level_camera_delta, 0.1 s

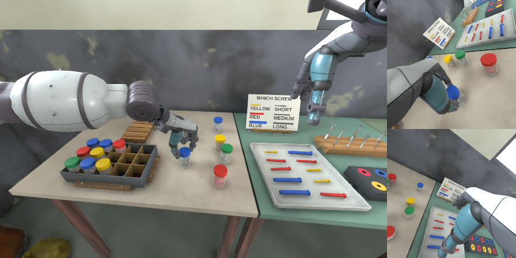R 269 151 341, 0 100 0, 32 0 95, 119, tips 21 -14 152, 30 130 154, 6 130 155. L -33 386 440, 0 100 -1, -77 -1 -64, 24, tips 21 -26 153, 23 -87 155, 9 -54 92. Camera 457, 0 55 84, 100 0 0

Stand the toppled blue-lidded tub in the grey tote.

Rt500500500i500500500m500500500 L500494500500500500483t502482496i502518495m500501497
